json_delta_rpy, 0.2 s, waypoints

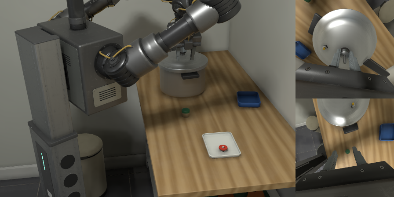R 454 -141 1086, 18 29 -94, 86 -51 0, 48. L 599 41 1037, 0 0 -100, 6 100 0, 25. Base. Camera -587 -1302 1702, 52 72 -46, 80 -60 -4

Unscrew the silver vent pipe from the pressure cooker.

{"right": {"position": {"x": 0.2, "y": 0.1, "z": -0.3}}, "left": {"position": {"x": 2.3, "y": 0.7, "z": 2.8}, "rotation": {"roll": -0.1, "pitch": -0.4, "yaw": -0.2}, "grip": 0.37}}
